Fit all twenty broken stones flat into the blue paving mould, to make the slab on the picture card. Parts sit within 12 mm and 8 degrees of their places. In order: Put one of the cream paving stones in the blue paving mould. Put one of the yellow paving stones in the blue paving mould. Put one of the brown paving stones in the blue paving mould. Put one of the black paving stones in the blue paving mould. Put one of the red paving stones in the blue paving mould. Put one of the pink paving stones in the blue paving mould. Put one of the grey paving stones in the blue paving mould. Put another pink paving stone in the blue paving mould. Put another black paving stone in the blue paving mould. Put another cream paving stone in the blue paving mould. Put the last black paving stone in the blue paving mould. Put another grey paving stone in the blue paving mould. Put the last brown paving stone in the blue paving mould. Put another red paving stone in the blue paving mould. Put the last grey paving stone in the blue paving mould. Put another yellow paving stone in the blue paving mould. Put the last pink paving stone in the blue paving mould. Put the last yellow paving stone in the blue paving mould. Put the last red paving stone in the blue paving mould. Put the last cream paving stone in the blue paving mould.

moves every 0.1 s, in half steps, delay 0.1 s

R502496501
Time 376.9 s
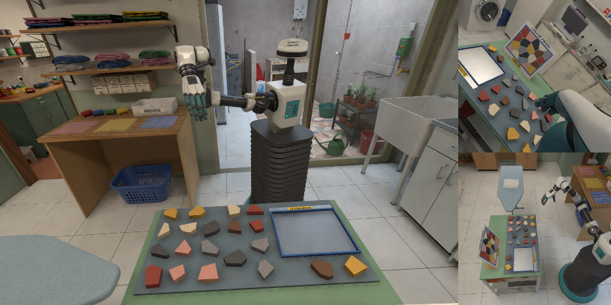C530 R468564448500600500533500405096t515488623i521606624m504606625r487607622l472604602e460570528

R502492501e500500500
R502484504e499490502
R502472504e498474506
R502460504e498458511
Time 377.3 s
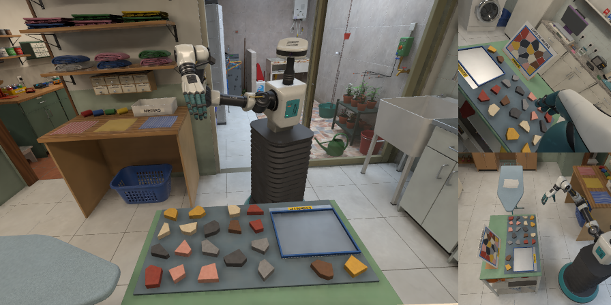C530 R468561449500600500533500405096t515488623i521606624m504606625r487607622l472604602e460567530

R501450503e498444513
R502442501e500426522
R502436501e506406528
R503438499e505416522
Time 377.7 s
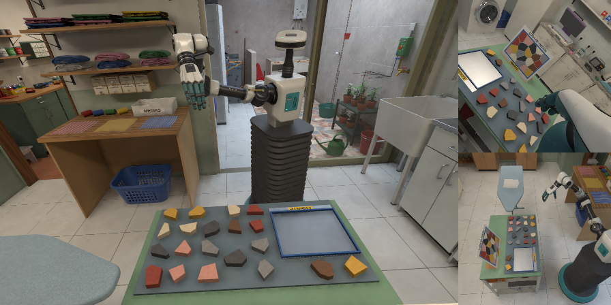C530 R467550449500600500533500405096t515488623i521606624m504606625r487607622l472604602e461550535

R503444499498500499500e504432512
R504452498e499452504
R501456498e499456502
R503456499e501450503
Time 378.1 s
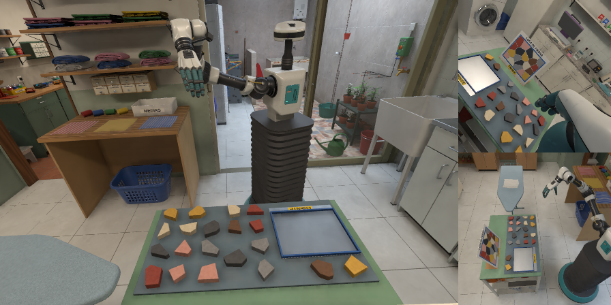C530 R467540449501600500533499406096t515488623i521606624m504606625r487607622l472604602e461537537

R503456499e502450504
R504456501e501454503
R506460499e498462499
R504460498e497462498
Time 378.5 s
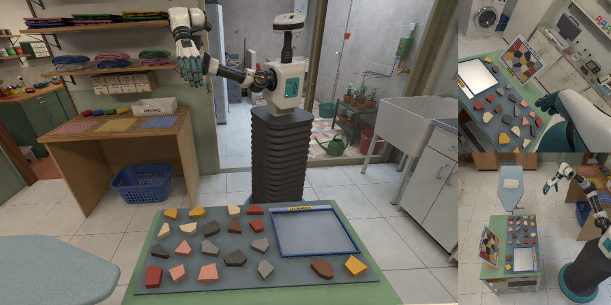C530 R467532449501600500533499405096t515488623i521606624m504606625r487607622l472604602e461526539

R504456498e500454500
R503456499e500452500
R503462499e498462499
R504464498e498468496
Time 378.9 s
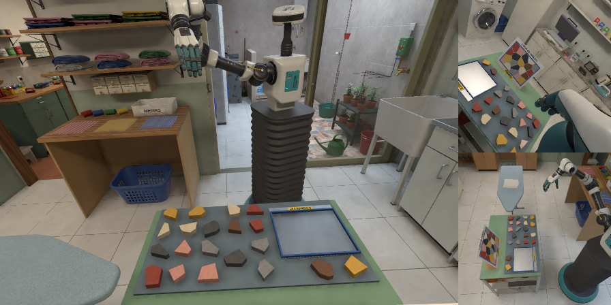C530 R467524449501600500533499405096t515488623i521606624m504606625r487607622l472604602e462517539

R504460498e499460497
R503460499502500501500e499460497
R504460501e496466495
R506464499e492480490
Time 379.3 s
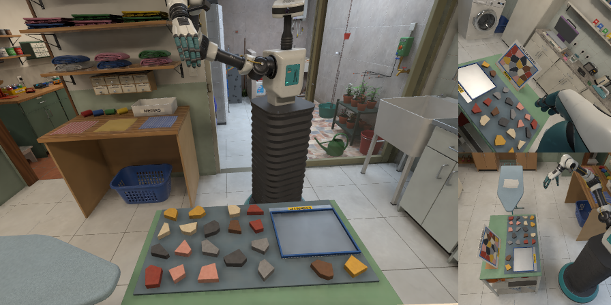C530 R467516449500600500533500405096t515488623i521606624m504606625r487607622l472604602e461508540

R504472498e490490489
R502484497
hold
R504498501
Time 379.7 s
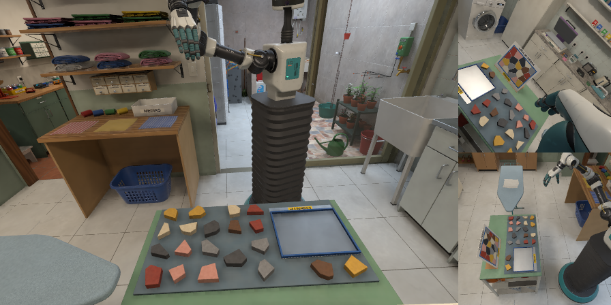C530 R467513448500600500533500406096t515488623i521606624m504606625r487607622l472604602e460506538

hold
hold
hold
hold
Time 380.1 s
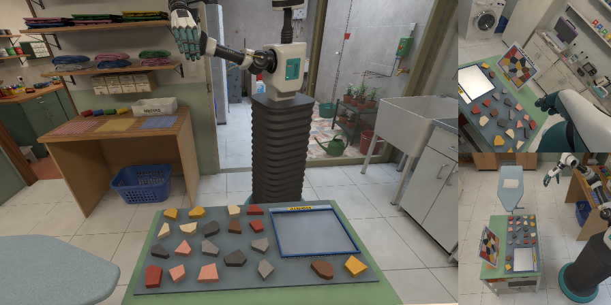C530 R467512448500600500533500405096t515488623i521606624m504606625r487607622l472604602e461505539

B505494498
B513484494
B522473491
R494506484 B529463488
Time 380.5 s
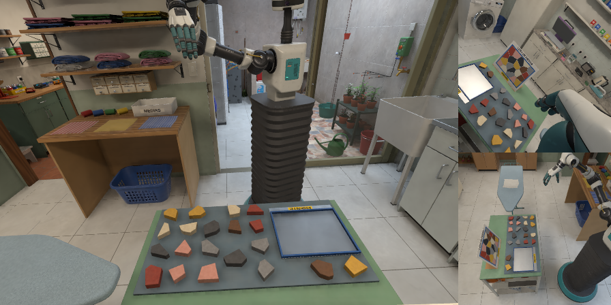C530 R462512445500600500531500405096t515488623i521606624m504606625r487607622l472604602e456505533

B534456485
B538452484
B538453484
B534457485
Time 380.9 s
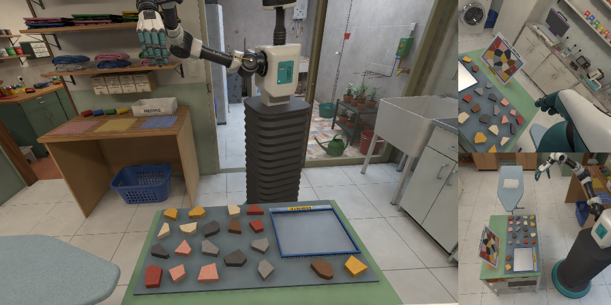C530 R441513427501600501527500404096t515488623i521606624m504606625r487607622l472604602e441506518

R513490509499500502500 B529463487
B523471490
B515482494
hold
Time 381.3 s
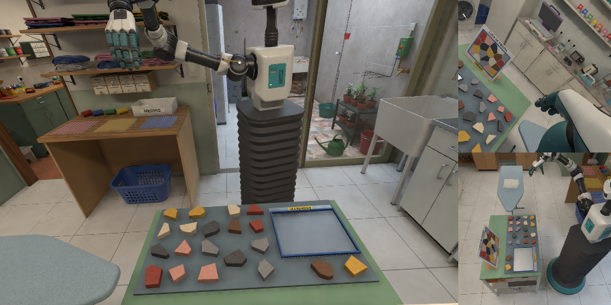C530 R428513418500600500524500403096t515488623i521606624m504606625r487607622l472604602e430506510

hold
hold
hold
hold
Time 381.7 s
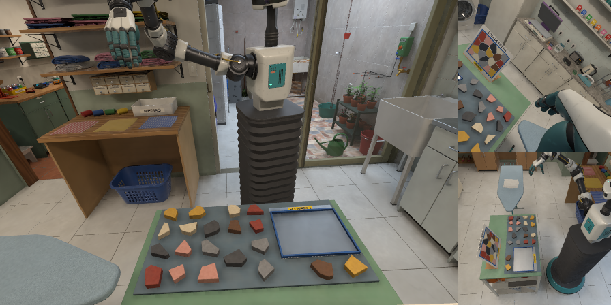C530 R430512419500600500524500403096t515488623i521606624m504606625r487607622l472604602e430505509

hold
hold
hold
hold
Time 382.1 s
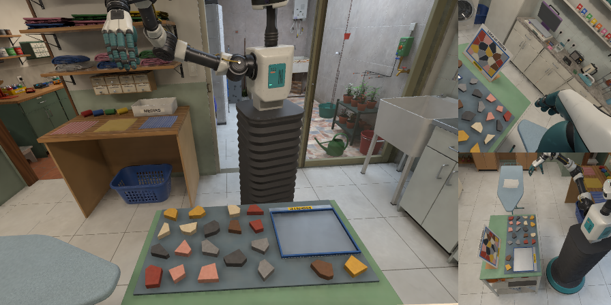C530 R428513418500600500524500403096t515488623i521606624m504606625r487607622l472604602e430506509

hold
hold
hold
Ri501500500r500489501l500498501
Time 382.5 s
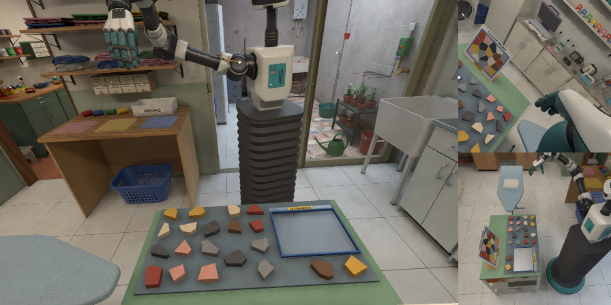C530 R429512419500600500524500403096t515488623i521606624m504606625r487607622l472604602e430506509

Ri502500500m501500500r500458494l502476507
Rm502500500r502436467l506446496
Ri502500500m502500500r503449447l507439468
Rr502476456l504462454
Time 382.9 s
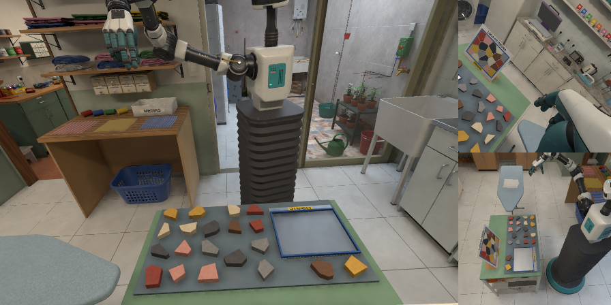C530 R429513418500600500524500403096t515488623i523605624m506606625r489543591l477551598e430506509

Rl502488463
R503498499l500500483
Rr500501495l501500494
R504500498r500500498
